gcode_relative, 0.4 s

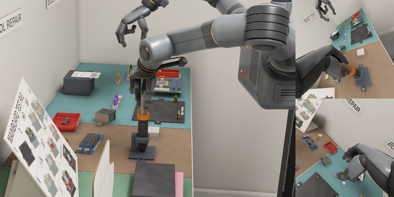R 485 -265 281, -1 0 -100, 100 5 -1, 48, tips 17 15 124, 26 79 124, 6 79 124, -13 40 66. L 468 70 176, 1 -2 -100, -26 97 -2, 13, tips 17 -32 124, 25 -61 124, 6 -60 124, -14 -43 56. Base. Camera 600 1472 696, -9 -94 -34, -100 9 3

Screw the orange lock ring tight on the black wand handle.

T1 G91 G1 X0.0 Y0.0 Z0.0 A0.0 B0.0 C0.0 S47.3
T2 G91 G1 X0.6 Y-1.0 Z-7.1 A-1.4 B3.2 C2.4 S17.4
T2 M100 (thumb) -2.0 15.0 3.3
T2 M100 (index) 0.1 -10.5 2.5
T2 M100 (middle) 0.0 -8.5 2.5
